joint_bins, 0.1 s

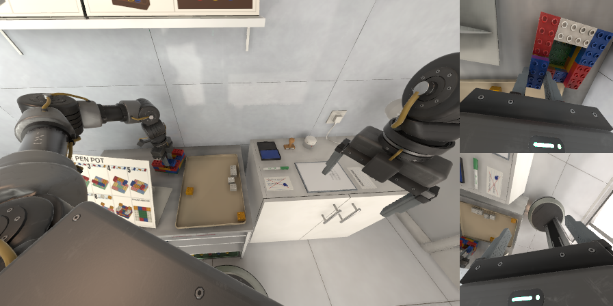R joints 135 24 -103 128 -68 36 -133, 381 -145 404, 0 0 -100, -51 -86 0, 110. L joints 88 64 -110 90 -68 -1 40, 467 519 90, 0 0 -100, 97 25 0, 30. Torso joints 753. Base. Camera 124 32 689, 63 27 -73, 39 -92 0

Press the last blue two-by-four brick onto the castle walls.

128 128 128 128 128 128 128 255 125 127 128 126 131 127 127 45 128 128 128 128
